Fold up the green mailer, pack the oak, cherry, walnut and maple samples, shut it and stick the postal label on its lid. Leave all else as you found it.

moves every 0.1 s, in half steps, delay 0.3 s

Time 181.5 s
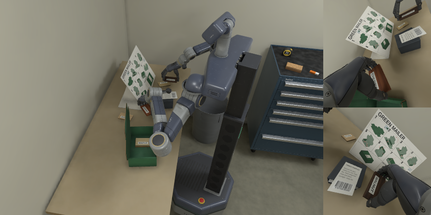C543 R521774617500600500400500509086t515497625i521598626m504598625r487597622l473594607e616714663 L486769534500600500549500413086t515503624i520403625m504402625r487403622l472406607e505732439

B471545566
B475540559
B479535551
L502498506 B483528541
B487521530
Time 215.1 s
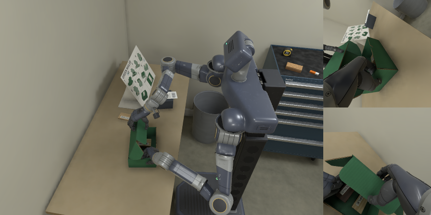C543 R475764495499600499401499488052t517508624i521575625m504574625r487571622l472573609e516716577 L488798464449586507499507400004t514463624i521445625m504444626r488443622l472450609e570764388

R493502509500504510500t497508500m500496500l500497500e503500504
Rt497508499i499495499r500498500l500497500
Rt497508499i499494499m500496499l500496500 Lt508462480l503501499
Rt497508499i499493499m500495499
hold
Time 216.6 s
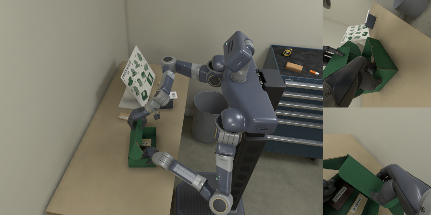C543 R472765497489599499401489491029t515520624i521565625m504564625r487565621l472562609e516716578 L488798464449586507499507400004t515463624i521445625m504444626r488443622l473449608e570764388

Rt500503499i500495499m500497499
Rt500501500i500497499r500501500
Rt500499500i500498499
Ri500498500m500499500
Ll501501499
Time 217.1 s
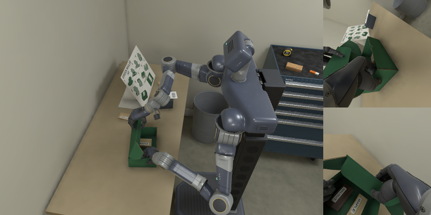C543 R472765497489599499401489491021t515525624i521561625m504560625r487565621l473558609e516716578 L488798465449586507499507400004t515463624i521445625m504444626r488443622l473449609e571764388

R500500500500502500500t500501500i499498500r500501501 L499500496502500498500
R501502496500504500500 L498500490502502498500
R502502488500506500500t500501500i500499499 L495500481500504500500
R505502479500508500500r500499500 L491500469500506500500
R506500473500510502500t500501500 L490500463502508500500
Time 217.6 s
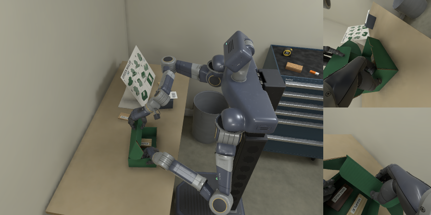C543 R472765497490599499401489492025t515521624i521562626m504561625r487566621l473558609e516716578 L488798464450586507498507400004t515463624i521445625m504444626r488443622l473449608e570764387

R506500471500512502500m500499500 L492500461502510500500
R506500475500512500500t500501500 L493500467500508500500
R505502483500508500500 L494500475500506500500
R503502491 L496500486
R502500498500502500500 L497500494
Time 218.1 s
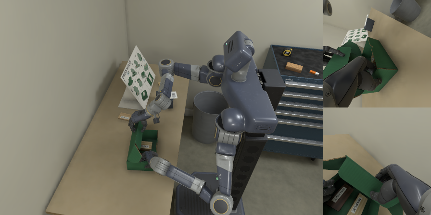C543 R473765491489599500401489500027t516520624i521562625m504561626r487566622l473558609e513717570 L486798458451586512490508401004t515462624i521444625m504444626r488443622l473449608e570760384

Rt499501500
hold
hold
Rt500501500i500499500m500499500 L502496498500500500500t504480493i499512496m500507497r500503499l500500501
Rt500501500i500501500m500500501 L502494500500502500500t501500500i500501500m500501500r500501500l500501500
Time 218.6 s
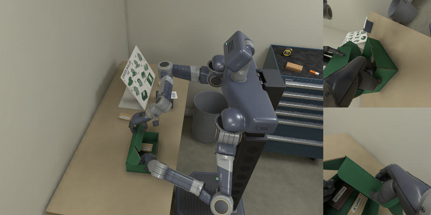C543 R473765488490599500401490504028t516519624i521562625m504561626r487566622l473558609e511718566 L485798454451586513487508401004t515462624i521444625m504444626r488443622l473449608e569759383

R504500501t500499500i500502500m500502500r500502500l500502500 L502490502t500501500i500499500m500499500r500498500l500498500
R507498503t500497500i500503500m500503500r500503500l500503500 L502488502t500502499i500497499m500497499r500497500l500497499
R509494503t500496500i500504500m500504499r500505500l500505500 Lt500503499i500496499m500496499r500496500l499495500
R508492501t500493500i500511500m500510499r500509500l501508500 L502494502t500507499i500492499m500492499r500493500l499489501
R508492501t499485499i500521499m500518498r500516500l499523500e498486498 Lt500515500i500485500m500486500r500488499l500482502
R508490501t499483499i499524498m500525497r500516500l499522501e498486500 L502494502t500520500i500479500m500480500r500484500l500476502
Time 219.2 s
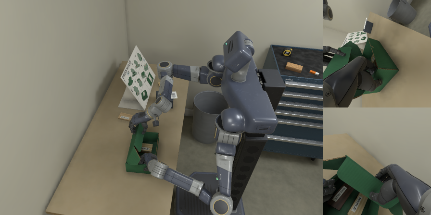C543 R474765488490599500401490504033t516517624i522565625m504564627r487567622l473559609e511718566 L485797454451586513486507401009t515465625i522442626m504442626r487441622l473448608e569759383

R506484501t499485499i499513500m500516499l500517500e500496498 L502476502t500519500i499481500m500484500r500480500l500478501
R506480501t499491499i500502500m500505500e499496496 L502456500i499488500m500488500r500487500l501487500
R508478501t500503500l501504499e498486500 L502450490t500506500m500494500r500492499l501492499
R510472500t500510501m500497501e498484500 L504452473l501496499
R508464499t500511501 L504462449l500497499
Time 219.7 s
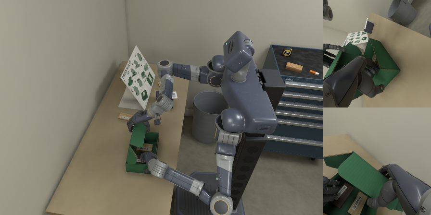C543 R475762488490599500401490504077t515498624i521590624m504589624r487586622l472585610e511716566 L485794454451586513486508401049t515485624i521420625m504422625r487423622l472422610e569758382

R508458499i499498501 L503476429
R508452501t500502501i499497501r500497500l500499500 L496480424502500498500
R509448509t500508500i500494500m500497499r501500500l500498500 L489478431505500495500e503478483
R510456553t500501500i500500499m500499500l500501500 L487480453512496488500
R510466602i500502500e541488593 L484486476521494479500
